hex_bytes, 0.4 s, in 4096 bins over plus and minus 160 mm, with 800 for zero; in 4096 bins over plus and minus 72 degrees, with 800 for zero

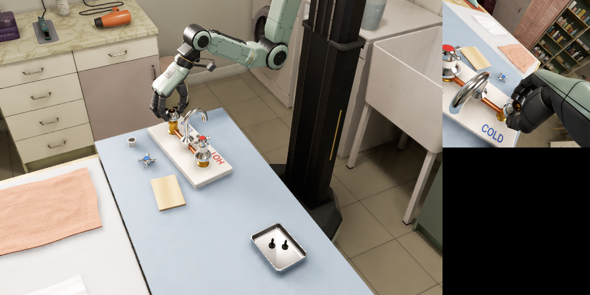R -167 850 1182, 0 100 0, -81 0 -58, 41, tips 19 25 149, 31 84 150, 8 86 150, -14 52 67. Base. Camera 957, 0 65 76, 100 0 0

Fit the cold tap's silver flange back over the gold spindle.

8027FF86F800800800C4E800800800800800800800800800800800800800800800
